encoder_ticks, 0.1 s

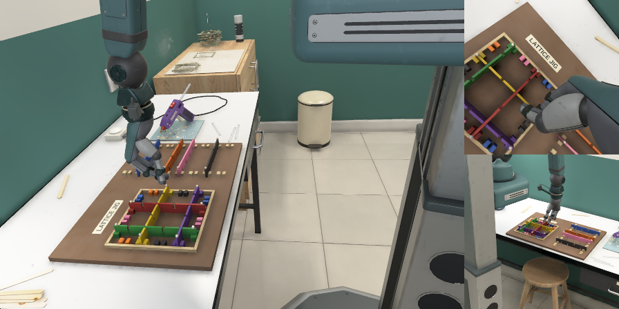R joints -10 65 103 12 -8, 445 81 837, -58 -19 -79, 75 24 -61, 0, tips 45 48 118, 21 49 121, 6 40 64. Torso joints 820. Base. Camera 38 565 1219, 39 -78 -50, -91 -40 -8
1930,2792,3221,2187,1962,0,45,48,118,21,49,121,6,40,64,820,0,0,2048

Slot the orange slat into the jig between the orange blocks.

1955,2800,3191,2208,1805,0,45,48,118,21,48,122,6,40,64,820,0,0,2048
